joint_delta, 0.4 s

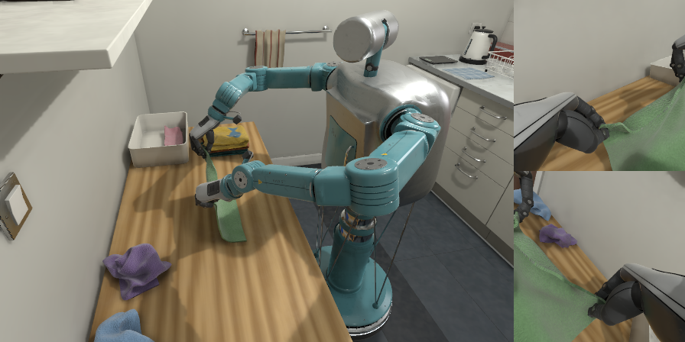R joints 91 34 -80 98 54 -75 57, 590 -119 196, 0 0 -100, 99 14 0, 0, tips 15 38 125, 21 48 125, 5 48 125. L joints 107 45 -112 96 80 -28 62, 589 123 177, -7 -49 -87, -99 14 0, 0, tips 19 -47 121, 21 -58 125, 5 -51 122. Torso joints 276. Base. Camera 625 849 772, -19 -81 -56, -97 22 0

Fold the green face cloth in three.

R481504471503453541526500t506540477i497474486m501486492 L472489481486418542565500t502473484i498525488m500507496 T499 B500500500
